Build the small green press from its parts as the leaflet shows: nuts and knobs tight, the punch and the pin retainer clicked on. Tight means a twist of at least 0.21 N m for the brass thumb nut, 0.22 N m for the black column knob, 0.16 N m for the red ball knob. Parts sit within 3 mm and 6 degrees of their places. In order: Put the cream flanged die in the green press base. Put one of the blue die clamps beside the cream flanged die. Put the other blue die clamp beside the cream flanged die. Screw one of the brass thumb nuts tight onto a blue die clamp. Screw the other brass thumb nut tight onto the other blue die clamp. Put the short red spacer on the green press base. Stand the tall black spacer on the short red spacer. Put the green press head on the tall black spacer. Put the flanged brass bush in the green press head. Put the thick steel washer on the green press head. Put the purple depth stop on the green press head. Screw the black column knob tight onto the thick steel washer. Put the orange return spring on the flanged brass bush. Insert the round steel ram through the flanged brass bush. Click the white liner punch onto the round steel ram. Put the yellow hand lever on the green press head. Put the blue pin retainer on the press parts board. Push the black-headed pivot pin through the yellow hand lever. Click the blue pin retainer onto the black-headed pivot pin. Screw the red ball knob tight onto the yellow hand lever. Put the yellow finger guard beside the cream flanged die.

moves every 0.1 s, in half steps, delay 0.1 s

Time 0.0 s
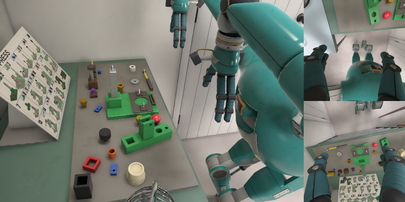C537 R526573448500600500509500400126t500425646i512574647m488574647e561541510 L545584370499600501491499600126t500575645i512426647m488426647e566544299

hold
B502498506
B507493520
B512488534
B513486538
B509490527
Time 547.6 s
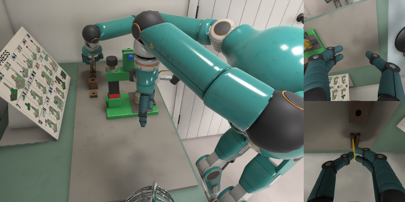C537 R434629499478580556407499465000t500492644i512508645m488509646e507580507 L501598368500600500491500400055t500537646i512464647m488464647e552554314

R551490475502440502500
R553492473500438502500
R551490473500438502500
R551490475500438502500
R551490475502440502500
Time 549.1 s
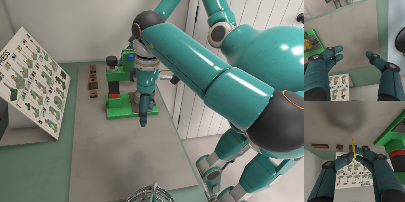C537 R473620478441574468547499412000t500492644i512508645m488509646e555528524 L501598368500600500491500400055t500537646i512464647m488464647e552554314

R547490471496438502500
R547490473496438500500e489484475
R547490475496438500500e496502500
R545490476498438500500e497512514
R543490474498438500500e493516516
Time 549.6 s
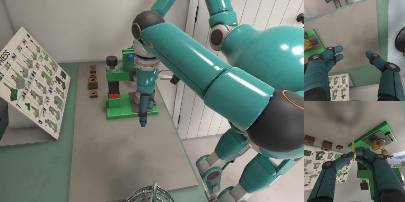C537 R486617471467573439587499451000t500493644i512508645m488509646e553518513 L501598368500600500491500400055t500537646i512464647m488464647e552554314

R543490474496438500500e487514511
R543490474496438500500e485520513
R543490474496438500500e485524519
R543496474496440502500
R539504472498446502500
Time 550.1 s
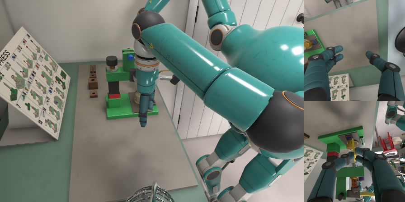C537 R498615463505571430600499506000t500493644i512508645m488509646e550523517 L501598368500600500491500400055t500537646i512464647m488464647e552554314

R528522464498466500500
R516536457
R513536449500498500500
R513526441500500500500i500490496m500489495
R511518445502500496500
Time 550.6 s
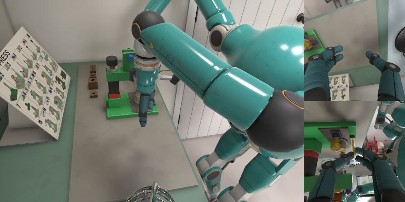C537 R505621452520570432596500527000t500493644i512508645m488509646e543530520 L501598368500600500491500400055t500537646i512464647m488464647e552554314

R508516456503502490500
R506512472503502490500
R503508484502500492500
hold
R500500498500500498500
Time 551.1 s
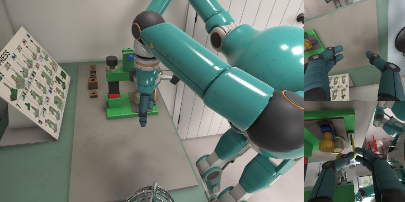C537 R507625444525570433596492527000t500493644i512508646m488509646e537536521 L501598368500600500491500400055t500537646i512464647m488464647e552554314

hold
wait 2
R496502500
R494504498500502498500
R496504498
R498504500
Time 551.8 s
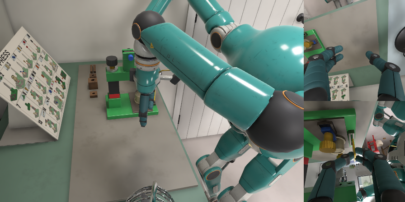C537 R506625443525570433596491526000t500493644i512508646m488509646e536538521 L501598368500600500491500400055t500537646i512464647m488464647e552554314

R500504500
hold
R500502500
hold
hold
hold
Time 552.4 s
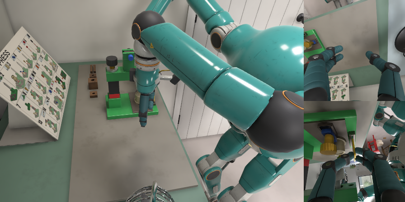C537 R506626443525570433596491526000t500493644i512508646m488509646e535539521 L501598368500600500491500400055t500537646i512464647m488464647e552554314

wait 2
R500502500502498500500
R500504500
R500504500
R500504500t500512494m500488494
R500506502
